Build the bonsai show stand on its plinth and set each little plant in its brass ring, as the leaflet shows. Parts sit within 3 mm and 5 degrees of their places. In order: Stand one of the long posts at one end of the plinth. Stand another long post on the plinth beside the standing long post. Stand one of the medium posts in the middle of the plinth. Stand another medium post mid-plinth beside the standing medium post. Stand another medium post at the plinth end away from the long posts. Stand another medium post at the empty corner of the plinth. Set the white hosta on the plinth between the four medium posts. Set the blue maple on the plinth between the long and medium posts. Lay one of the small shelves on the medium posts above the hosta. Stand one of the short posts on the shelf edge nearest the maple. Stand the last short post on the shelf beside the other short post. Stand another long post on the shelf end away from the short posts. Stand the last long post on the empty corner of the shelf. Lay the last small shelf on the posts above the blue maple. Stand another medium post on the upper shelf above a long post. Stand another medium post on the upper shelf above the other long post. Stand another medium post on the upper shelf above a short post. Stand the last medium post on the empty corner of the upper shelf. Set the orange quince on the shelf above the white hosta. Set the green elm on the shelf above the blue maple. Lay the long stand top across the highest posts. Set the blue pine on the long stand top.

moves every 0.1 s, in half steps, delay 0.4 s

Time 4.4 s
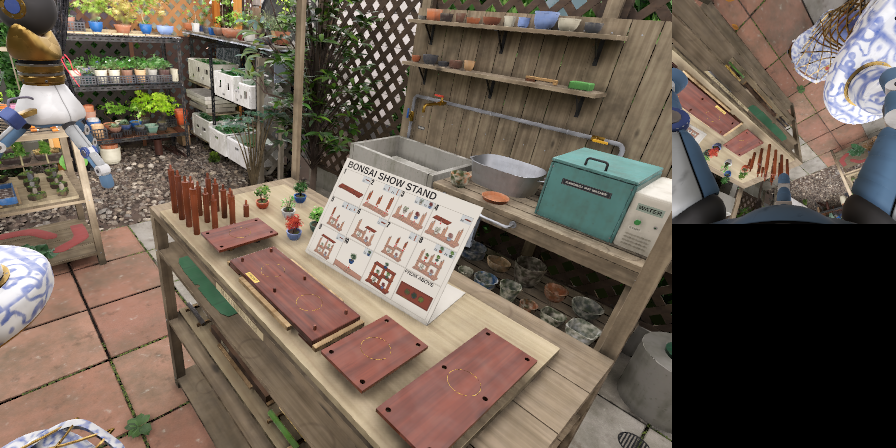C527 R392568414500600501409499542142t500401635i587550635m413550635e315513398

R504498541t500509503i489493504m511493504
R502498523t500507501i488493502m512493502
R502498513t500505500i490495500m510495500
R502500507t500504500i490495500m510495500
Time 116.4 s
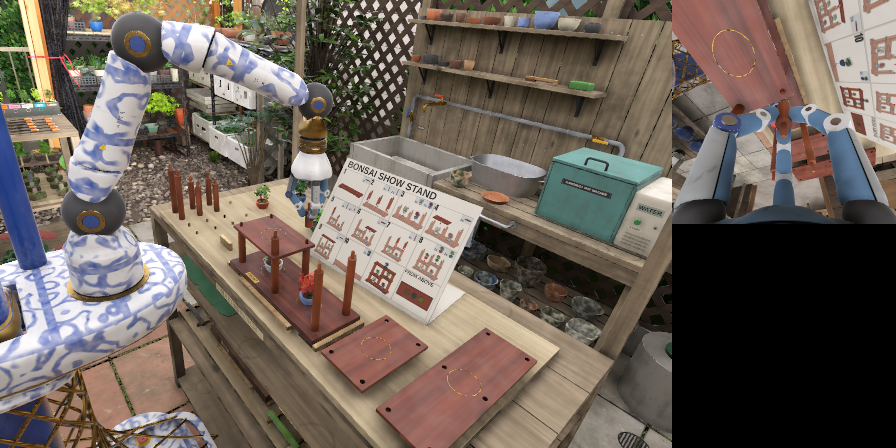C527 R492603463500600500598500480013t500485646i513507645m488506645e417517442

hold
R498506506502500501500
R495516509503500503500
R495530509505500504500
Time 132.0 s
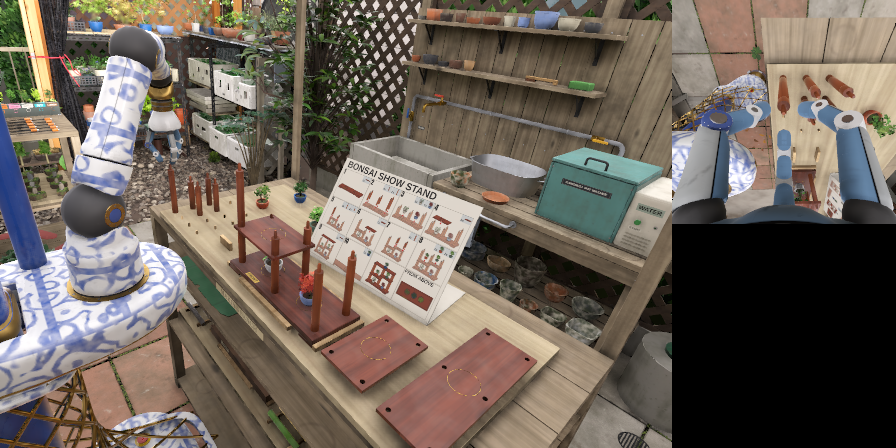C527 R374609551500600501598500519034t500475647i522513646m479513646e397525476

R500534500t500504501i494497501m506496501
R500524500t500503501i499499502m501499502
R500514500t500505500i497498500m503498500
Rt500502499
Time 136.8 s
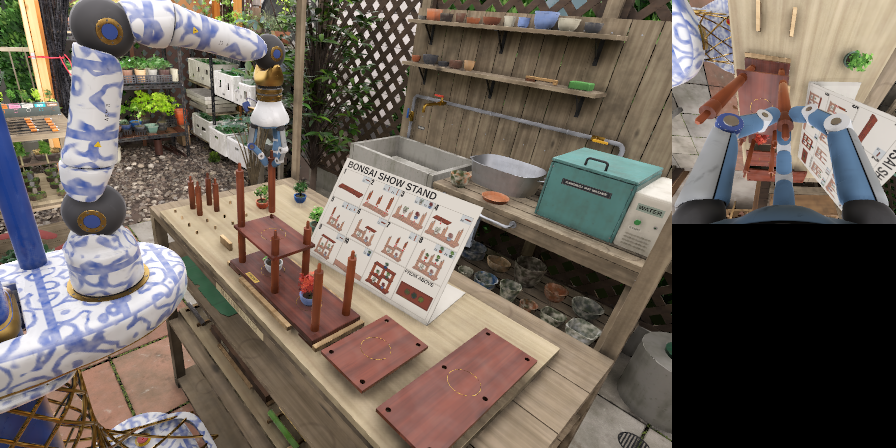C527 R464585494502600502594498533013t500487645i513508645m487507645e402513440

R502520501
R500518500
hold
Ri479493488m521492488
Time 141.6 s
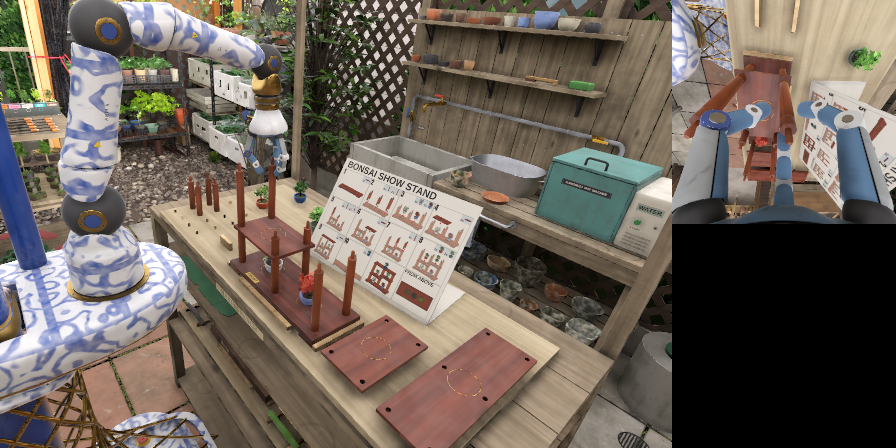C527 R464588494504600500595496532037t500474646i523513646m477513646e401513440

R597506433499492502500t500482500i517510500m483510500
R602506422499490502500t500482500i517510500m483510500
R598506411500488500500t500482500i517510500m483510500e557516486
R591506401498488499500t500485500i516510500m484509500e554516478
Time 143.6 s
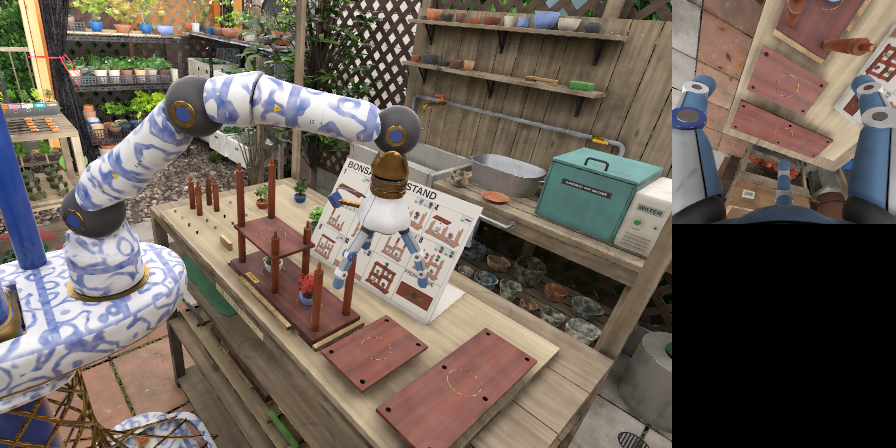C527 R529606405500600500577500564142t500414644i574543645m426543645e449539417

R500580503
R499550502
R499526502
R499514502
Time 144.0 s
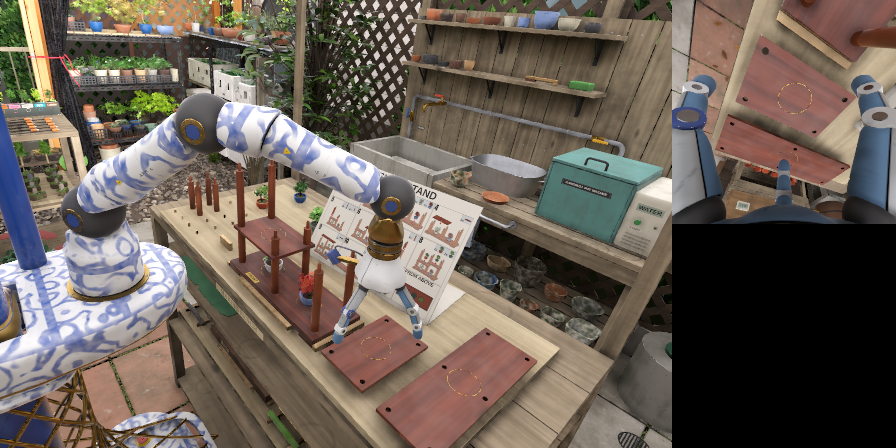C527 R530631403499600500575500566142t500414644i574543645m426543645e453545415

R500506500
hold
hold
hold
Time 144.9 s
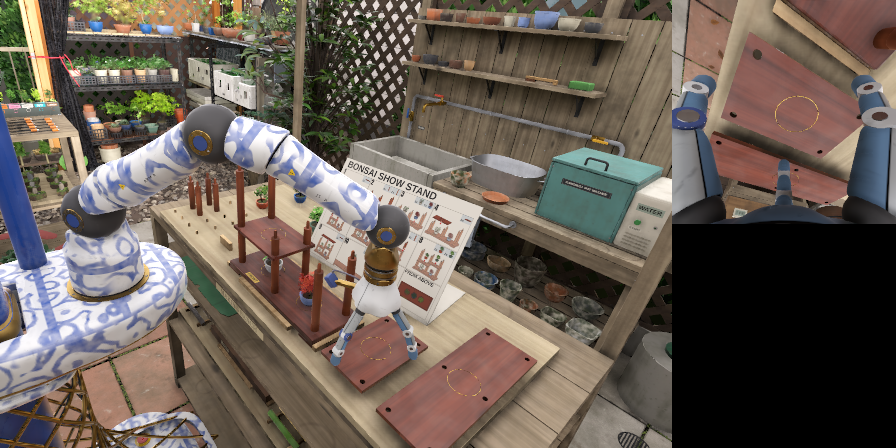C527 R529640403500600500575500566142t500414644i574543645m426543645e455547415

R500526500t500513502i489494502m511494502
R500516500i490494501m509495501
R500508500t500501500i496497500
R500506500t500505503i489494504m512493504
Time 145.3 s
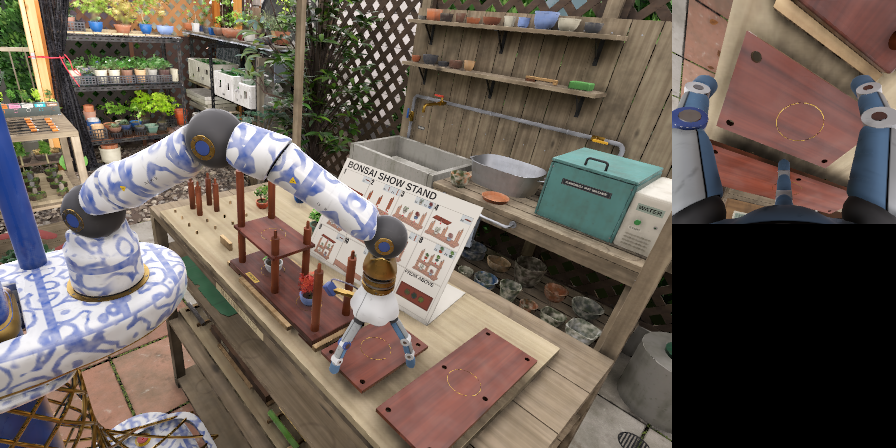C527 R529645402499600500575500566142t500419646i572541646m428541646e456549414

Rt500515504i476487505m524486505
R500502500500498500500t500524504i466482504m534482504
hold
Ri467484503
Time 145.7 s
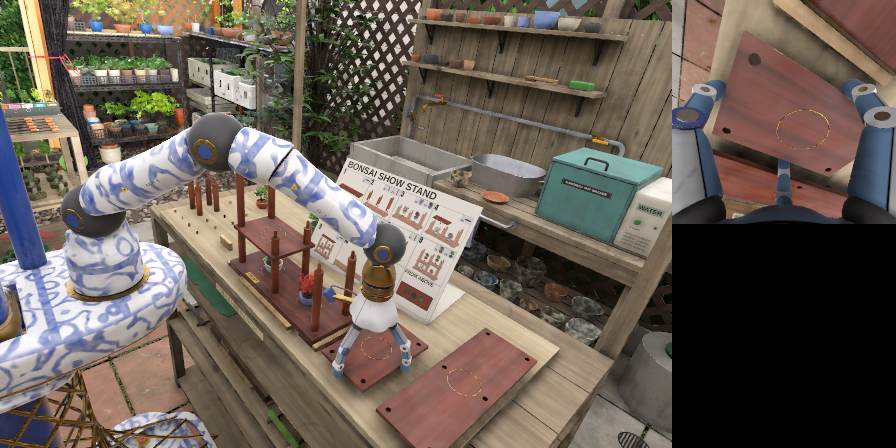C527 R529648402500600500575500566136t500424647i566537646m434538646e457550414

Ri466485503m534485503
Rt500520503i466486503
R502492501m534486503
R502478501
R502452501501496498500
R500426500501490498500i465486503m535486503
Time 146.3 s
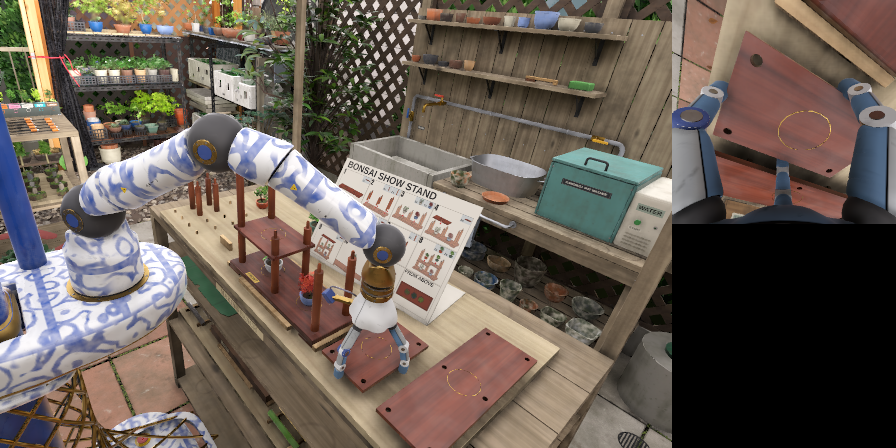C527 R529648402499600500575500566130t500428648i565535647m435535647e457550414

R500400500500484500500
R500386500500480500500
R499382502500478500500t500517502i464487503m536486503
R496382502500476500500
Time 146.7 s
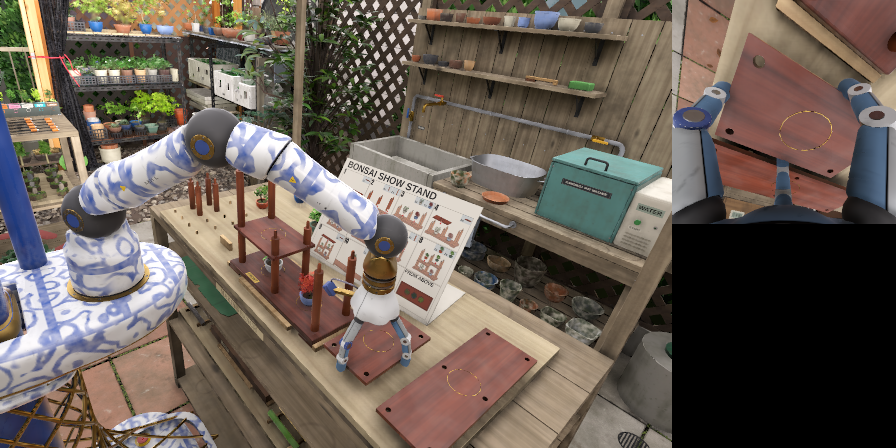C527 R529639402500600500573500569129t500430649i565535647m435535647e454547414

R490384505499472502500m537487502
R482388508499464502500
R468410515502454501500t500516502i463487502
R455436522502446501500
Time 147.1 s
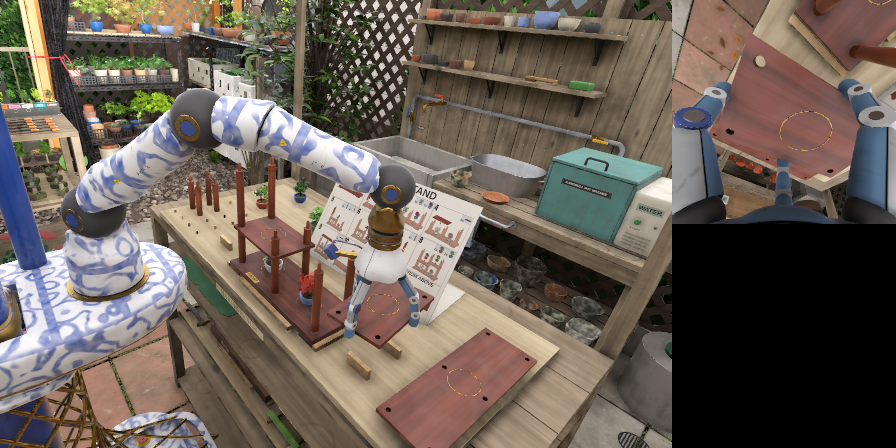C527 R529615403501600500561500579129t500430649i565536648m435536647e449540415

R441468531502440501500
R432496536499436502500t500515502m538487502e433448501
R428510538499434502500e431452504
R425514538502434501500
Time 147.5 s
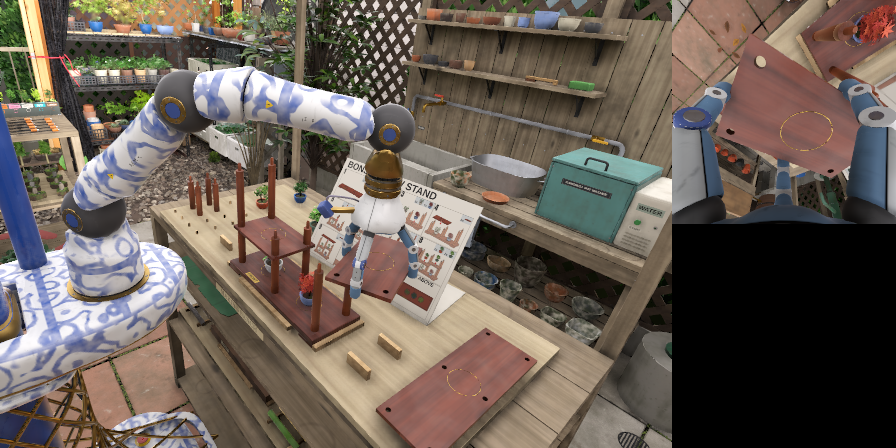C527 R523596406500600500532500595129t500430649i565536648m435536647e442533416

R424518542502434501500t500514502i462488503
R422520541502436501500
R428518538500440503500
R434516533500446503500
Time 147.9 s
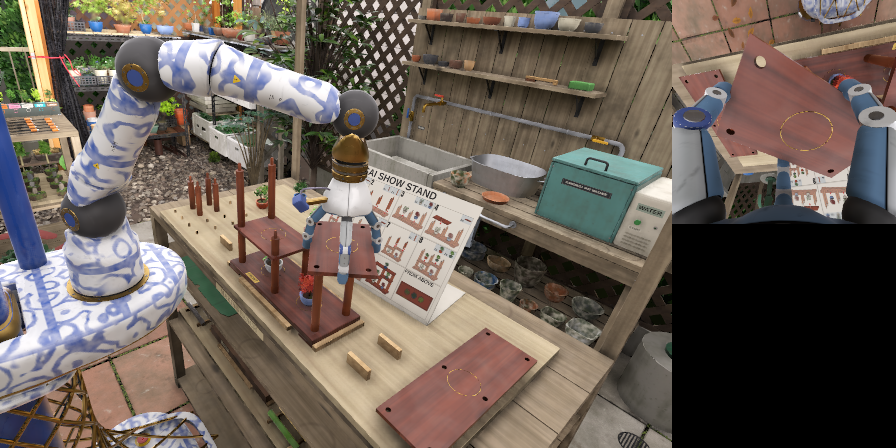C527 R508597413501600500485500599129t500430649i565536648m435536647e427522417

R451512526502458501500
R466508518502472501500t500513502i461488502m538488502
R484508510502486501500
R495508503
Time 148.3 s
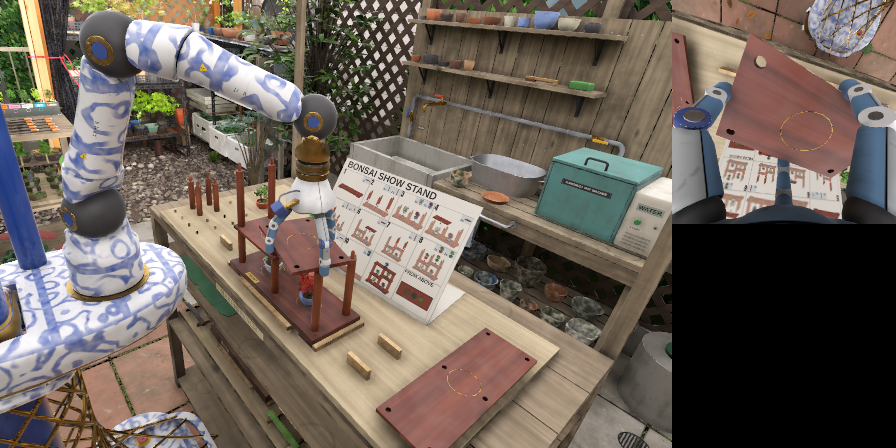C527 R493601421500600499445501583129t500430649i565536648m435536647e414516421

Rt500512502i462489503m538489503
hold
R500500500
Rt500511501i460489502m539488502
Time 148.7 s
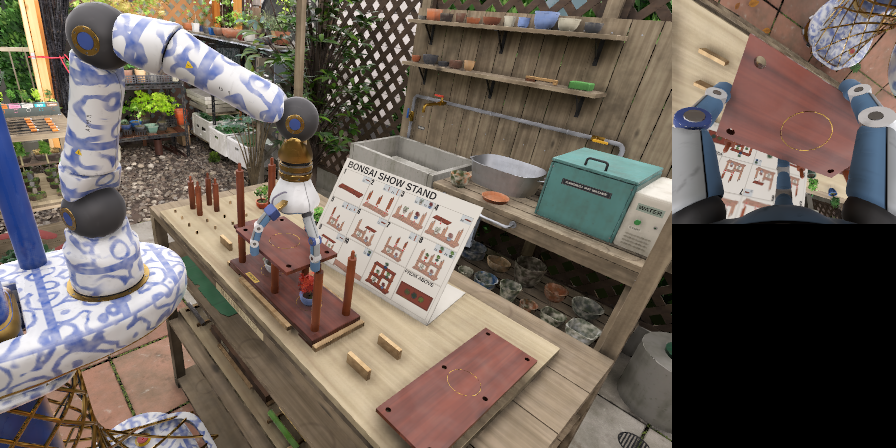C527 R488603424500600500434500575129t500431649i565537648m435536647e411515423

hold
Ri461489502m539489502
R502498501t500510501
R508498507t500510502
R515498513
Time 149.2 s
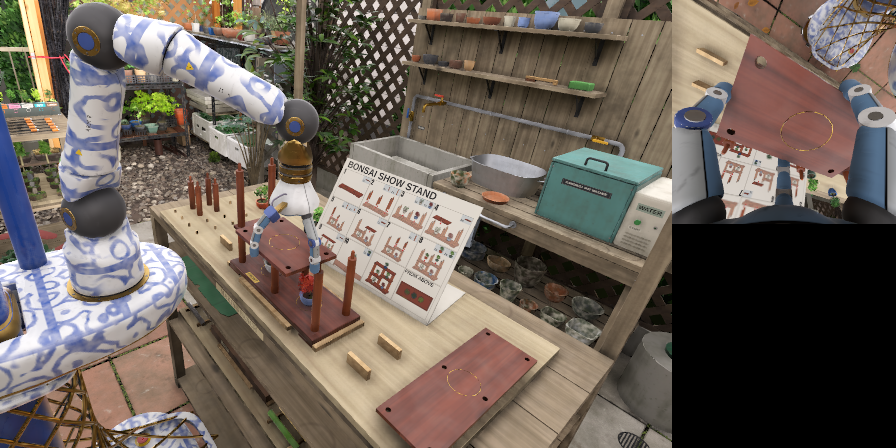C527 R488604424500600500434500575130t500431649i565537648m435537648e411515423

R529500525t500509502i461490502
R541498535497498500500
R548498542i460490502m540489502
R546500542498500499500t500509501
R535502533m540490502
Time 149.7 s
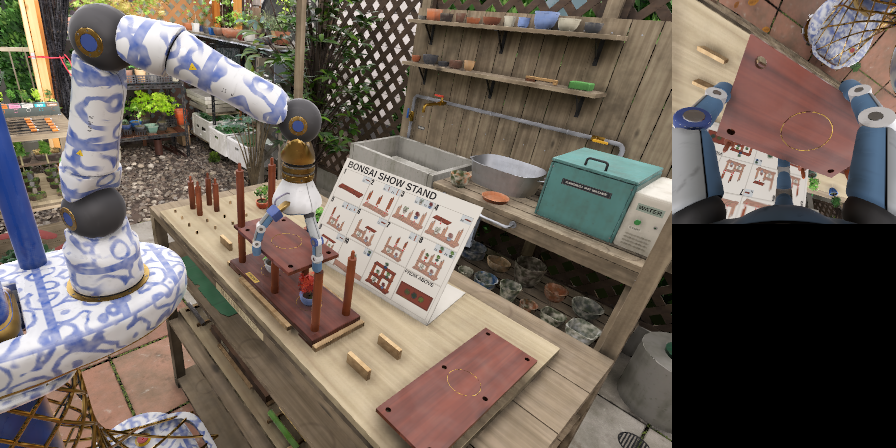C527 R490604426500600500434500575130t500431649i565537648m435537648e414516422

R523504522t500508501
R514506512
R505508504
hold
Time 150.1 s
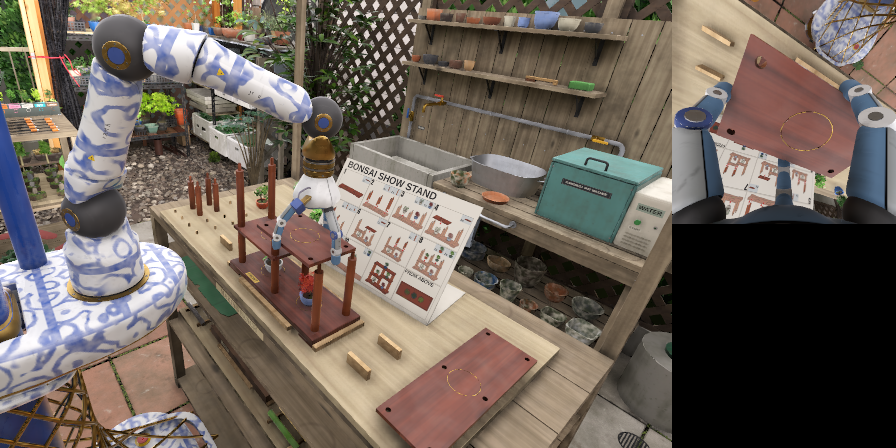C527 R499604433500600499434501575130t500431649i565537648m435537648e421518422

R500500500t500507501m541490502
Ri459491502
hold
hold
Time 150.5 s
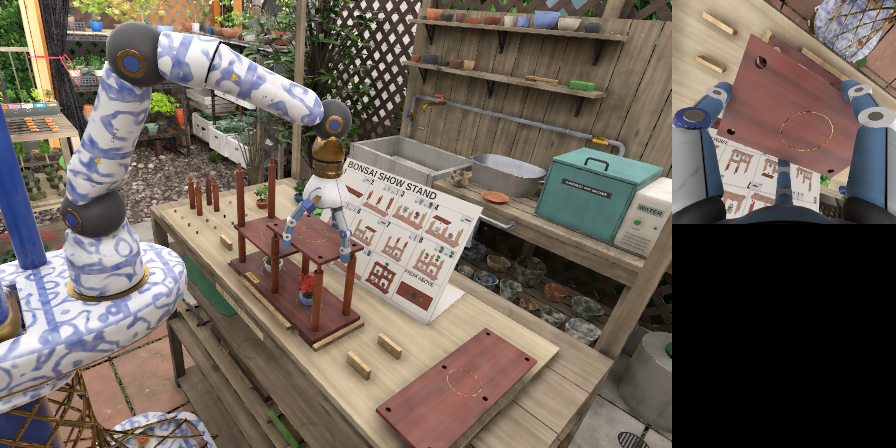C527 R502605436500600499434501575130t500431649i565537648m435537648e425520423

R499502502
R499508502
R500510500t500506501
R498510499
R498510499
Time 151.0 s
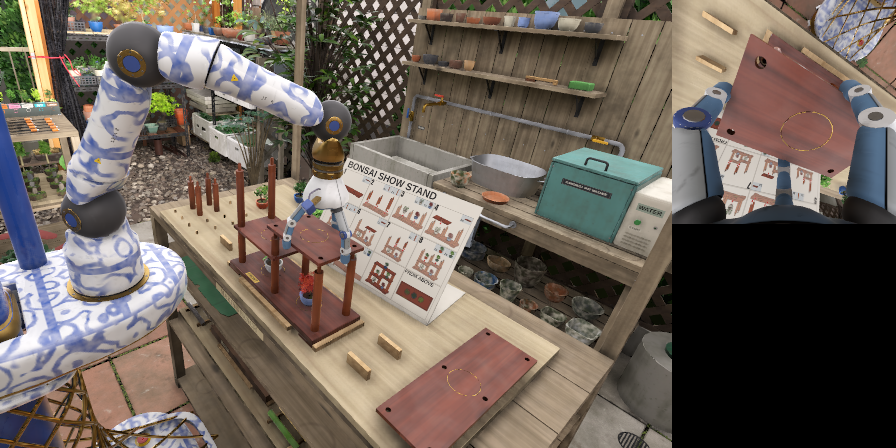C527 R502605436500600499434501575130t500430649i565537648m435537648e425520423

R500510500
R502510501
R500512500
R500512500
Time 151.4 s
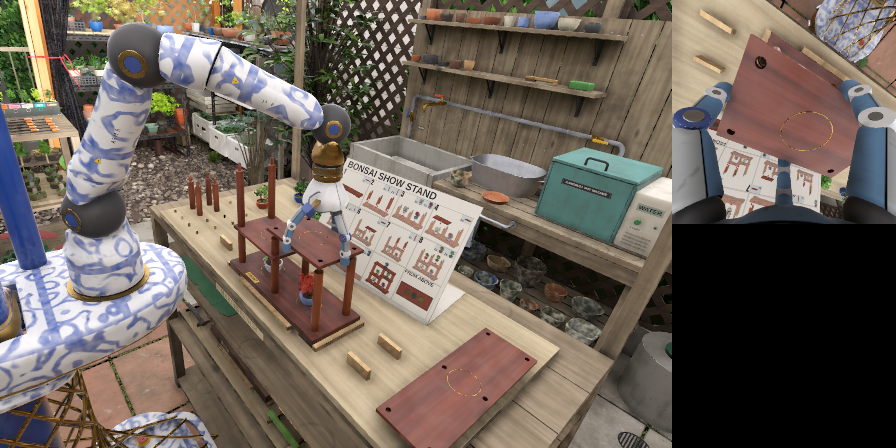C527 R502608436500600499434501575130t500430649i565537648m435537648e426520423

R500510500
R500506500
hold
hold
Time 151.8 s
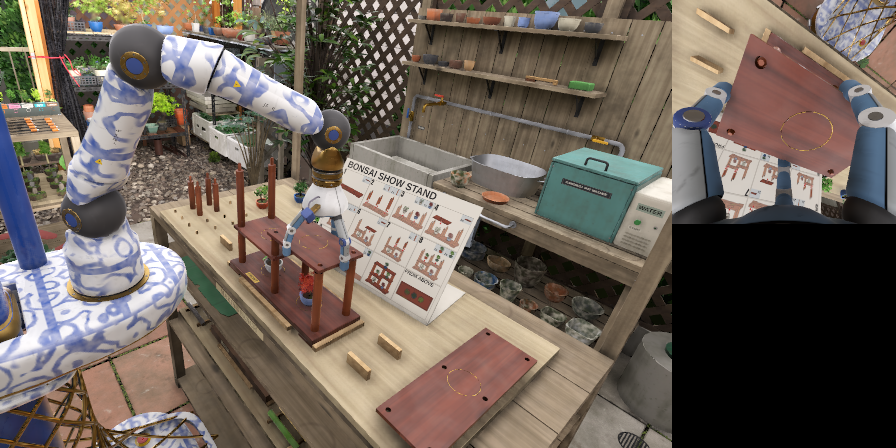C527 R502610436501600499434501575130t500430649i565537648m435537648e426521422

hold
R500498500t500503501i481493504m519493504
R500496500t500501500i500500501m500500501
Rt500499500i501501500m499501500
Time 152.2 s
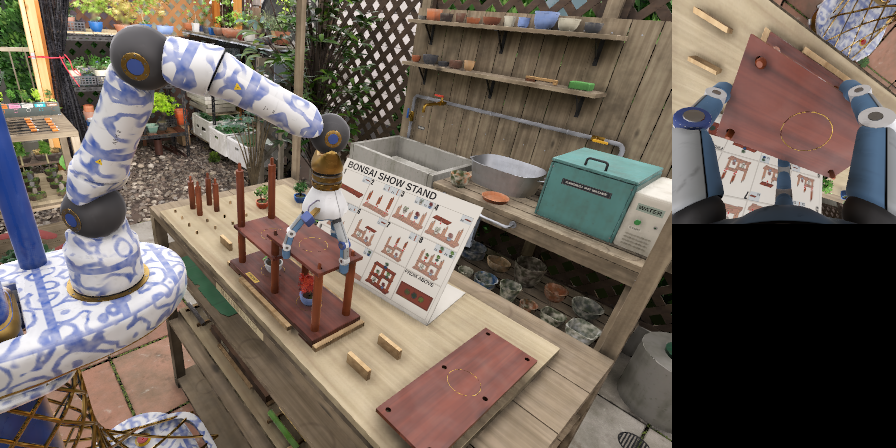C527 R502611436501600499434501575130t500430649i565537648m435537647e427521422

Rt500499500i501501500m499501500
Rt500498500i501501500m500501500
Rt500497500m499501500
Rt500488497i508505496m493505497
Rt500488496m492505496
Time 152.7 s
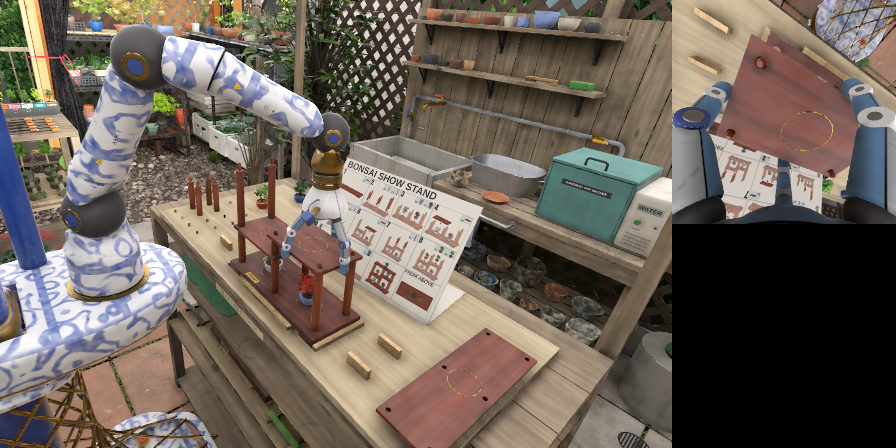C527 R502611436500600499434501575135t500429649i567538647m433538647e427521422

Ri506504497m495503497
Rt500496498i501501499m498501499
R499498502t500498499
R499490502
R500478500t500505502m501500501
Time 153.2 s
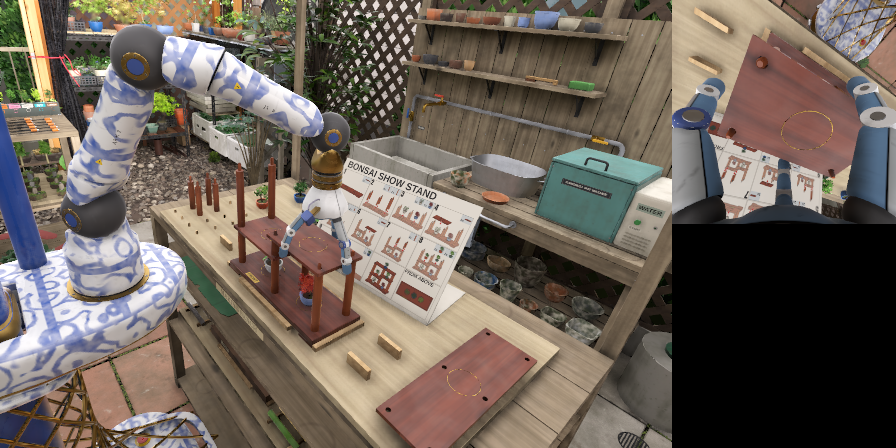C527 R502611436500600499434501575142t500417646i574542645m426542645e427521422

R497464500t500513502i495497502m506497502
R495452503t500513501i492496502m510494502
R481440518t500508500i492496502m510494502
R469432536t500506500i490495501m509495501
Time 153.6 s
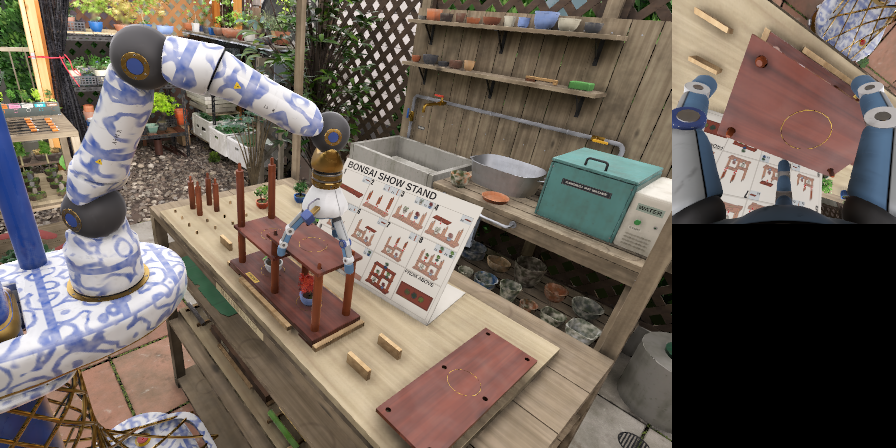C527 R502610436500600499434501575142t500414645i574542644m425543644e426521422

R454418553500498500500t500506500i489493500m510494500
R444408562t500506500i489493500m510494500
R434408570502498501500t500505500i490494500m510494500
R428416578t500505500i489494500m510494500
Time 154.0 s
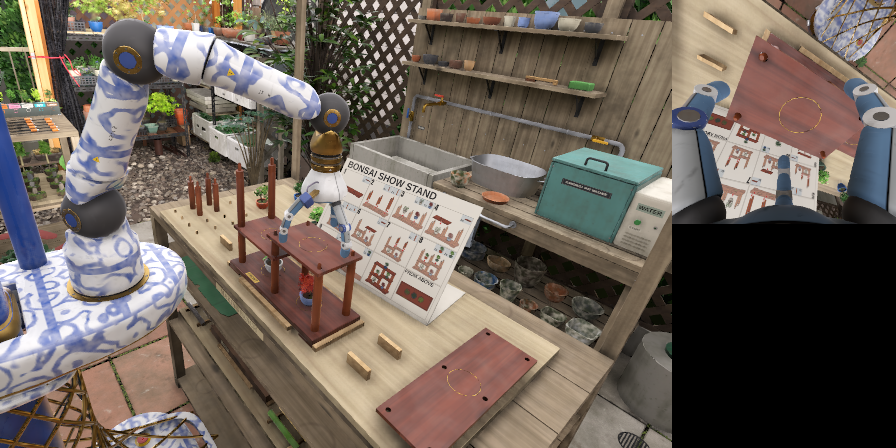C527 R499599439501600499434501575133t500428646i566539646m435537647e420518425

R422430584500496503500t500506500i489494500m510494500
R418442588t500507500i489494500m510494500
R415456593502498501500t500508500i489494500m510494500
R411470597502498501500t500508500i489494500m510494500
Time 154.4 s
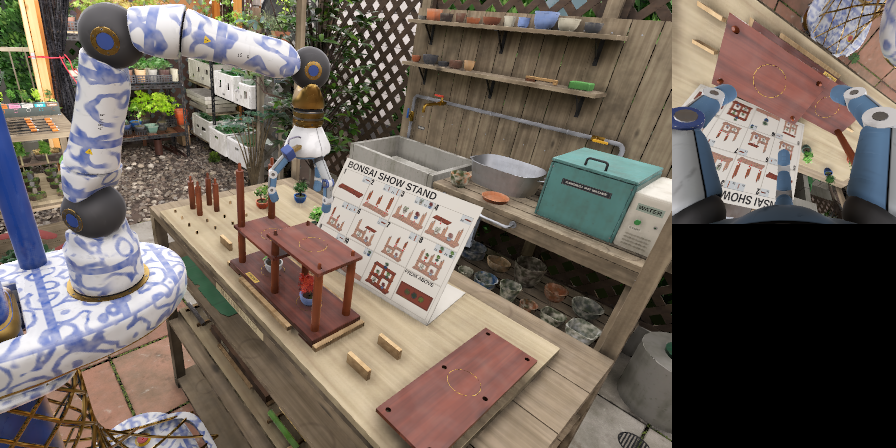C527 R487580452501600499433501574109t500436647i553531646m447530647e407513431

R408484597502496501500t500509500i490494500m511494500
R409494599t500509500i490494500m511494500
R409498599502496501500t500510500i490494500m511494500
R408500600t500512500i490494500m511494500
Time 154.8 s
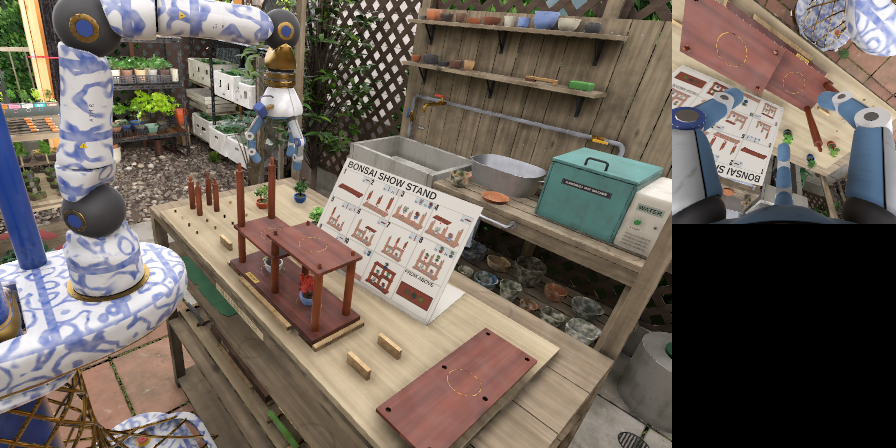C527 R470569471501600499431502573084t500444647i540524646m459524647e395511435

R408500600t500512500i496498500m505497500
R410502602503498503500t500512500i496498500m504498500
R410508602503496503500t500512500i498498500m502499500
R411514600t500504499i492495498m508495498e552506519
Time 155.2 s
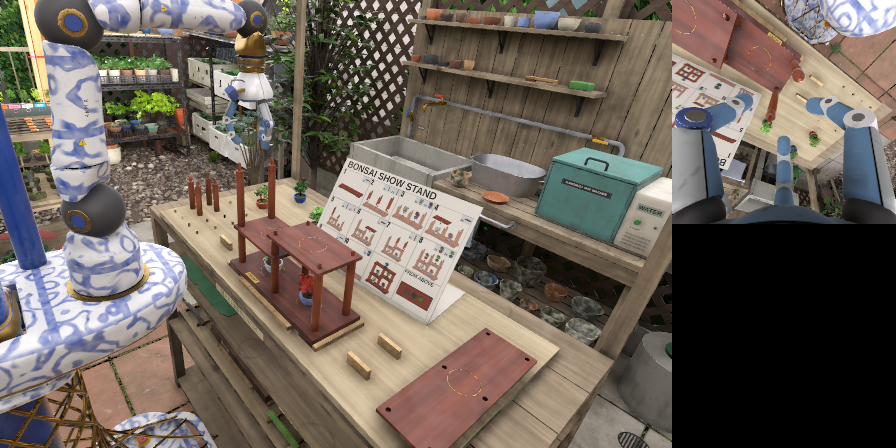C527 R450568491501600499429502571058t500456647i529517646m471517647e390511437

R411528597502496501500t500501500i499499500m501499500
R416544594t500502500i499500500m502499500
R420564589503496503500t500510498i492496497m508495497
R425578583t500501500i501501500m498501500
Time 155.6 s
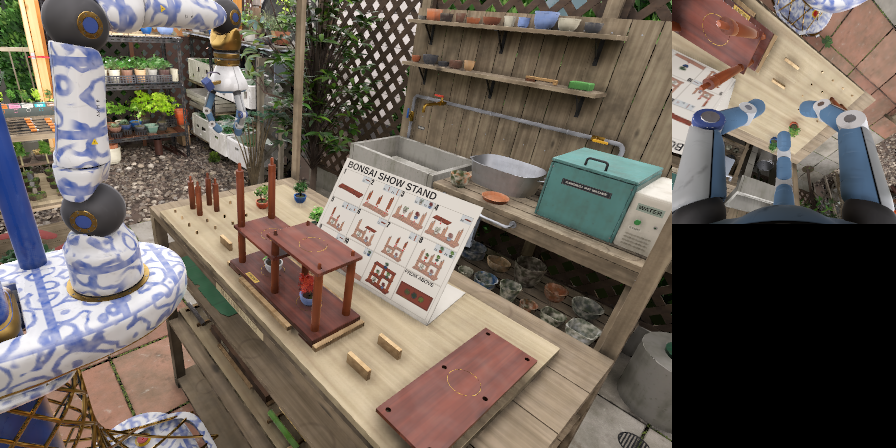C527 R431569511501600499428502569040t500471647i524514646m476514647e396512440

R433594574t500500501i503501501
R441604565503496500500t500497501
R447614558
R451616553
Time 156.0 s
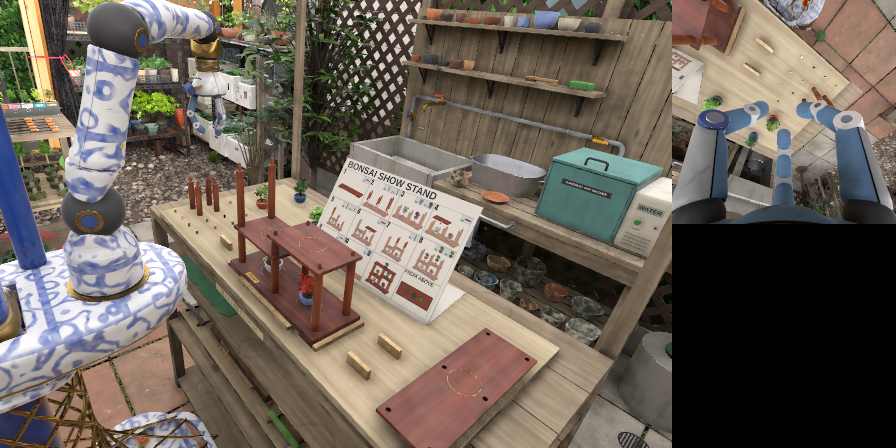C527 R416577528501600499427502568033t500474646i520512646m480511646e407515448

R457608547503498503500
R462594541
R475570526503498500500
R488548514
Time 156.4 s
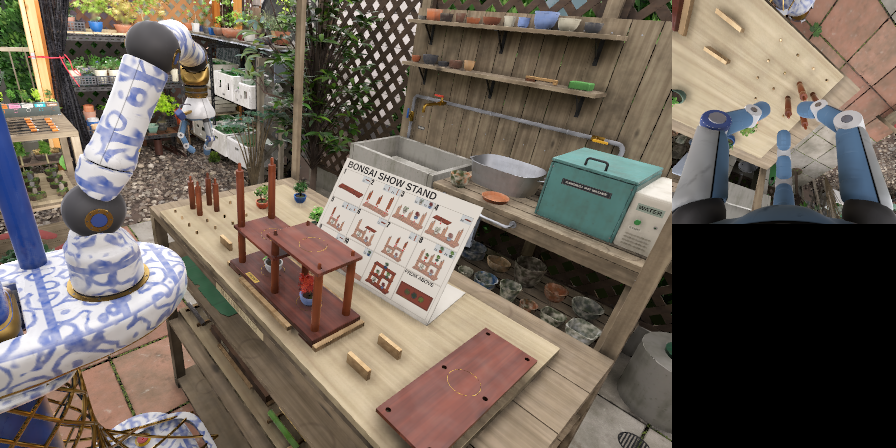C527 R402600543501600499425501567037t500473646i523513647m477513646e415524467

R496530505
R499518502
R500508500
hold
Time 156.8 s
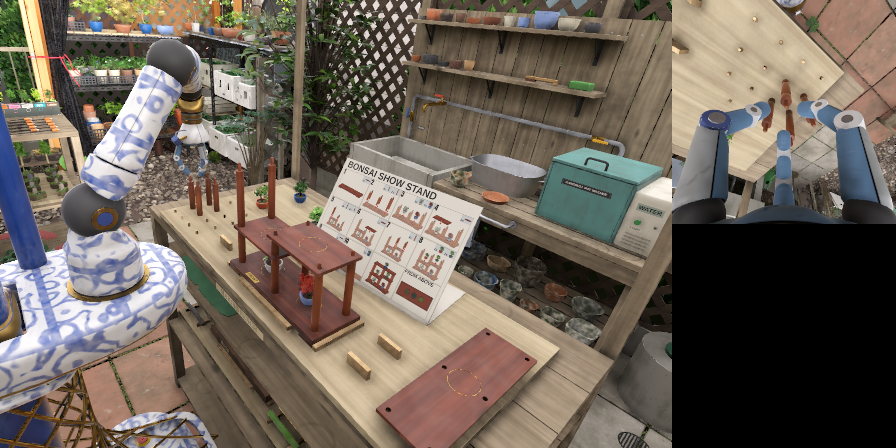C527 R395618550500600499425501566037t500473646i523513647m477513646e416530476

hold
hold
R502510501t500502500i498499500m501500500
R502520501t500503499i496498499m503498499
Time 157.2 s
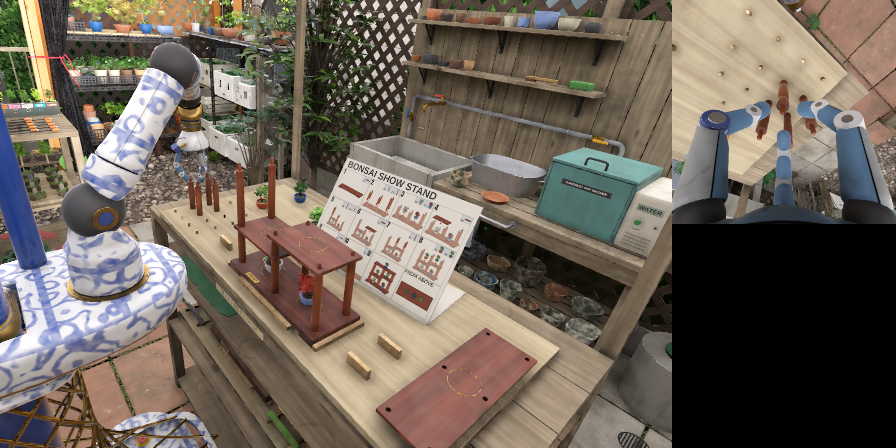C527 R395621550500600500425500566037t500473646i523513647m477513646e416531477

R503530500t500508497i489494496m510494496
R501536498t500504500i497498500m503498500
R501536498t500507501i494497501m506497501e514516512
R500532500t500507502i499500502m505498502e512516510
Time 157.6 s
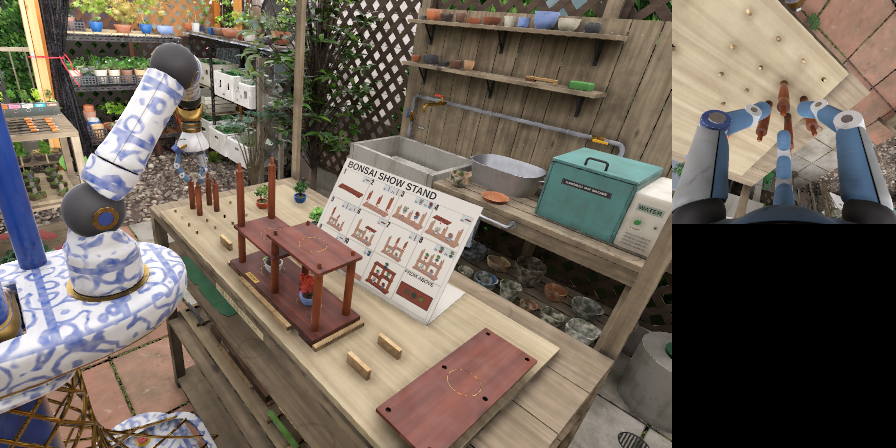C527 R395623550500600500425500566034t500475646i522512646m478513646e417531478

R500520500t500503501i497499501m502499501e506510508
R500510500t500503500i497498500m503498500e502504504
R500504500t500505497i491495496m507496496e502500501
Rt500512494i485491491m515492491
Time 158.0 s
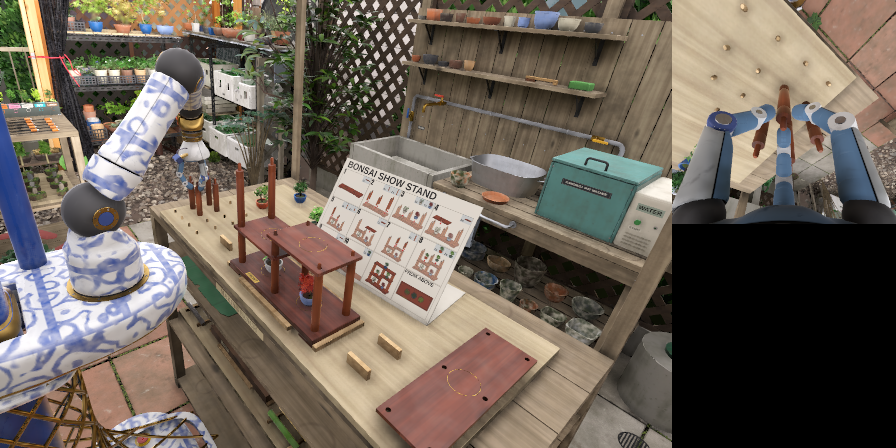C527 R395630550500600500425500566019t500483646i515509646m485509646e419534480

Rt500514492i482490488m517490489
R501500498499500502500t500512493i483490489m516491490
Rt500513493i483490489m517490490
Rt500514493i482489489m518490489
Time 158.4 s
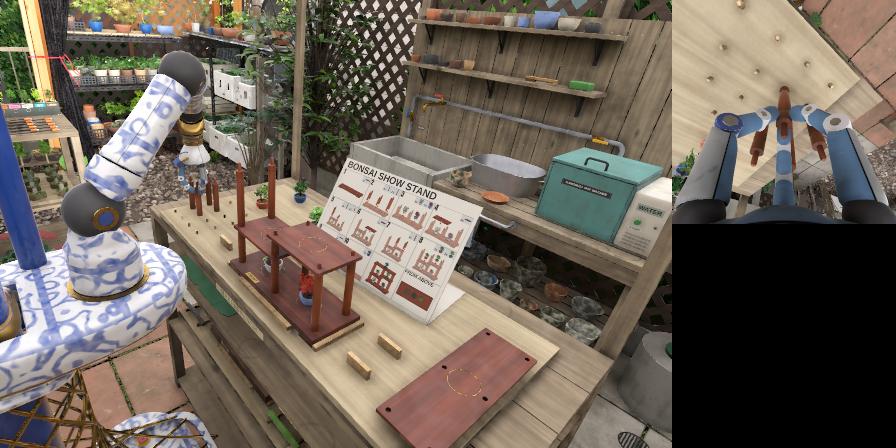C527 R395632550500600500425500566014t500485646i513508646m487507646e419535481

R500498500i482489488
R500488500
R498476499
R502460491
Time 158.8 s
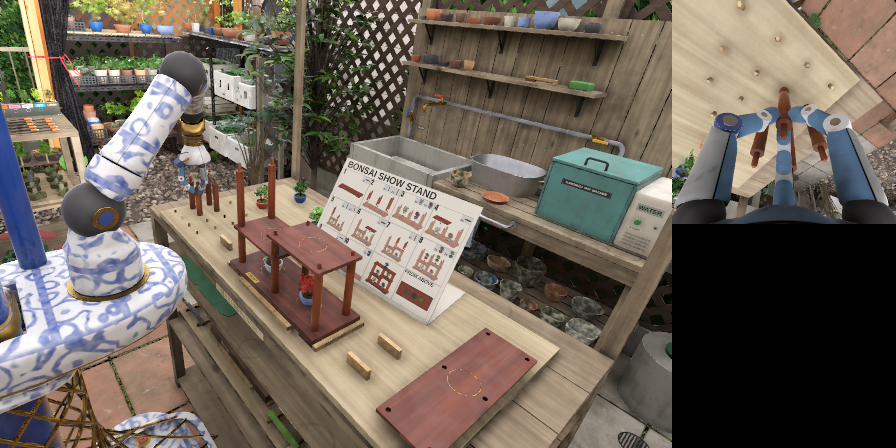C527 R395632550500600500425500566013t500486645i512507646m487507645e419535481

R503444481
R509420465500502500500
R512400452
R513386442500502500500
